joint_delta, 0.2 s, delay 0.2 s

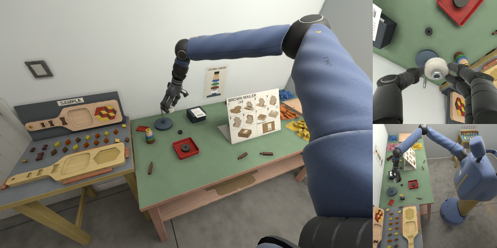R joints 110 36 -113 94 -60 12 20, 899 -160 216, 20 23 -95, -65 76 5, 49, tips 0 -35 176, 15 39 178, -15 36 178. Torso joints 694. Base. Head -17 39. Camera 140 -32 700, 74 -23 -63, -30 -95 0

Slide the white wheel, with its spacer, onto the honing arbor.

R488420499368495531499485t500507498i500496499m500491498 B500500500 E500500
